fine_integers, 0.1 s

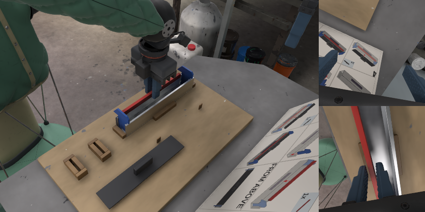R 599 126 64, 0 0 -100, 98 -22 0, 15. L 858 267 282, 0 0 -100, 0 100 0, 110. Camera 868 -311 581, -33 58 -75, 85 53 5
59868,12602,6405,24490,19669,46,1527,85788,26719,28212,10,-31395,-2,11000

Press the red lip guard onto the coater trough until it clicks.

59770,12628,6370,24488,19668,26,2106,85785,26701,28196,11,-31405,-15,11000
